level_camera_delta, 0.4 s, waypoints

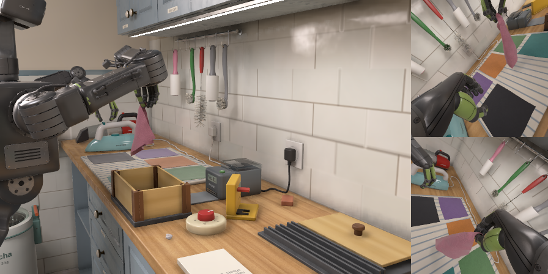R -237 140 1545, 5 99 13, 40 -14 90, 0, tips 16 46 121, 21 57 125, 4 57 124, -12 53 122, -28 55 110. L -435 214 1736, 8 100 -4, -100 8 -1, 30, tips 15 -25 124, 21 -69 125, 4 -71 125, -12 -71 122, -28 -73 109. Base. Camera 406, 0 17 99, 100 1 0

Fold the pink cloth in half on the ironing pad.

R497500506500489499500t501511495i499489496m501498499r500500500l500500500 L492502518506507504501t500501500i500500500m500501500r500500500l500500500 B500500500
